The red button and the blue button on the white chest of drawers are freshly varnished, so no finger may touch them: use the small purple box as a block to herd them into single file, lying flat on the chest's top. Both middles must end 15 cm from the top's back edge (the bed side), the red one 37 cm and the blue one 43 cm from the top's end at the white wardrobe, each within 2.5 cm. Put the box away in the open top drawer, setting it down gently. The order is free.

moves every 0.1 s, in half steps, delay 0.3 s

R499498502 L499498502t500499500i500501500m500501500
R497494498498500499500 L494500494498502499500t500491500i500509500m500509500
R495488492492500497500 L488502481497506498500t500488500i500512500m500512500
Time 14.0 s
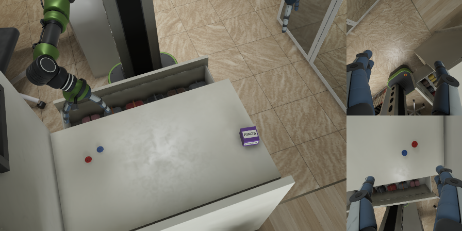C560 R409742400503599484402500480126t500425646i512574647m488574647e389680492 L607742509511599488456494410126t500575645i512426647m488426647e525680554

R492480486488500497500 L475508456494512494500t500489500i500511500m500511500
R491476480485500498500 L463514430491518492500t500498500i500501500m500501500
R490472478483500497500 L453520409487522490500t500488502i500509502m500509502
R490470475480500495500 L447522399486526489500t500498500i500502500m500502500
R489466472477500495500 L445522395485528486500t500487501i500510501m500510501
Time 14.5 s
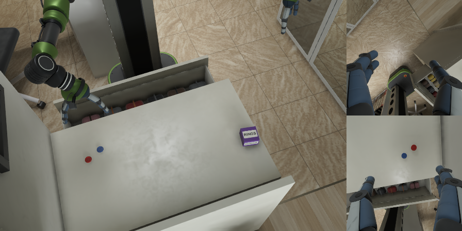C560 R408739398504598479402500480126t500425646i512574647m488574647e388680493 L605743504512598486452493413109t500563646i512438647m488438647e525681553

R487464471477500495500 L445522395484528488500t500481501i500515501m500515501
R487462471477500495500 L445522395484528488500t500500499i500500499m500500499
R487462471477500495500 L447522396484528488500t500508498i500495498m500495498
R488464469477500495500 L448522395484528488500i500491498m500491498
R488464469475500494500 L448522395484526488500
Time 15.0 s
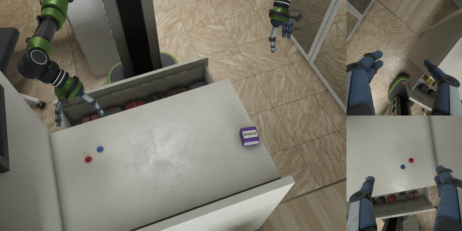C560 R406732391508593464402500480126t500425646i512574647m488574647e387681495 L593749480517595472434490426082t500548648i512449648m488449648e520682549

R488464469477500495500 L448522395484526488500
R489464472477500495500 L447524396484528488500
R491466473479500496500 L448522397484528488500
R490470475480500497500 L449520400486526489500
R490474478483500497500 L457516417487522490500
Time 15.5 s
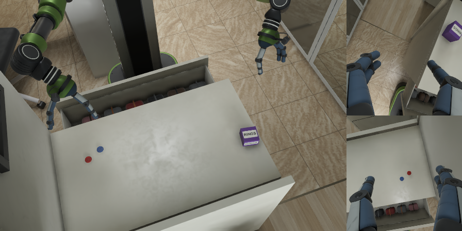C560 R404724384511584448402500480126t500425646i512574647m488574647e386681496 L581754455518589458419489443101t500560645i512442646m488442646e521680541

R493476481483500497500 L467512440491516492500
R495482490 L481506467495510497500
R498490496494500499500 L490500486
hold
R499498502
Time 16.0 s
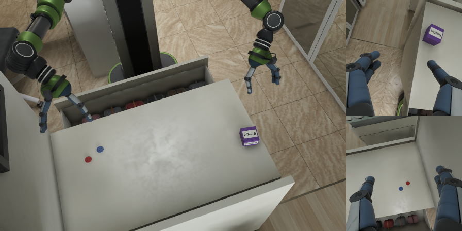C560 R402717378513575436402500479126t500425646i512574647m488574647e385681496 L571759435517583447409492459101t500560645i512442646m488442646e526674528

L501498503
hold
hold
hold
hold
R500496504 L498496503
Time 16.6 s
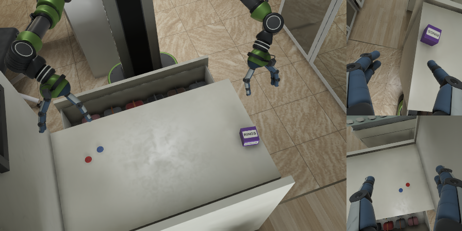C560 R402717377514575435402500480126t500425646i512574647m488574647e385681496 L571759434516583446409491460101t500560645i512442646m488442646e526673527

hold
L498496503
hold
hold
hold
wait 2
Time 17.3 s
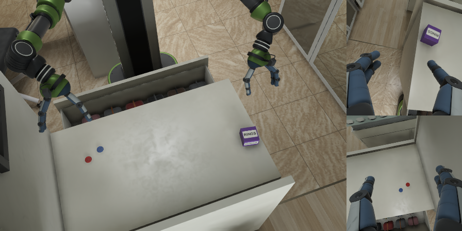C560 R402717378513575435402500480126t500425646i512574647m488574647e385681496 L571758434516583446409491460101t500560645i512442646m488442646e526674528

Le499506502
L501496503
Re500512496 Le495518504
Re500514496 Le494520506
R499498502e500518496 Le491526506
Re499520494 L499498502498500499500e491528506
Re499522494 Le491530506
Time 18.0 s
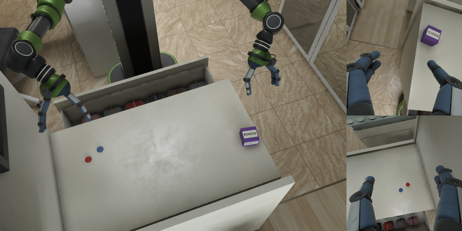C560 R402717378513575435402500480126t500425646i512574647m488574647e385682496 L571758434516583446409492460101t500560645i512442646m488442646e525675528

Re500524493 Le493532507
Re500528493 Le493534507
Re500530493 Le493538507
Re499532490 L499496502e493540507
R499496502e499534490 Le494542506
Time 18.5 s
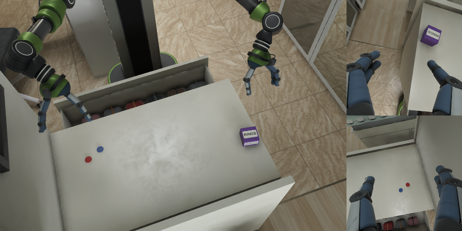C560 R402717377513575435402500480126t500425646i512574647m488574647e385687496 L571758434516583446409492460101t500560645i512442646m488442646e523682531

Re500536488 Le494544506
Re498538487 Le494548506
Re500540486 Le495548504
Re500540486 Le496550502
Re499542483 Le496550502
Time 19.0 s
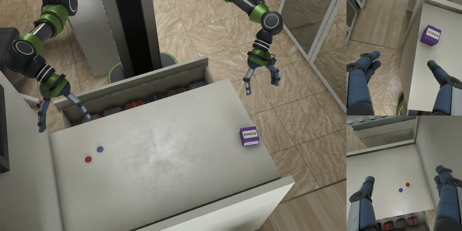C560 R402717378513575435402500480126t500425646i512574647m488574647e385695494 L571758435516583446409492460101t500560645i512442646m488442646e521692533

Re499542483 Le497550501
Re499542483 Le500550500
Re498540480 Le500548500
Re498540480 Le501548498
Re498540480 Le502548497
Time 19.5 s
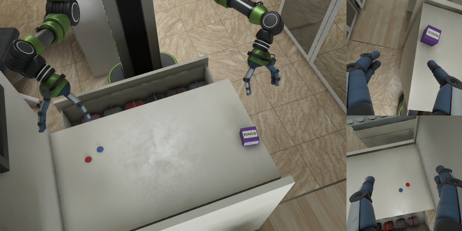C560 R402717378513575435402500480126t500425646i512574647m488574647e385704491 L571758434516583446409492460101t500560645i512442646m488442646e519704535

Re499540478 Le502548497
Re498538477 Le503548495
Re498538477 Le504546493
Re499536476 Le504546493
Re499536476 Le507544493
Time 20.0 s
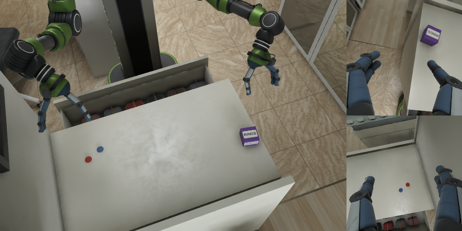C560 R402716377513575435402500480126t500425646i512574647m488574647e384714487 L571758434516583446409492460101t500560645i512442646m488442646e519715535

Re499536476 Le507544493
Re497534475 Le508544491
Re498534473 Le508544491
Re498534473 Le509544489
Re498532473 Le509544489
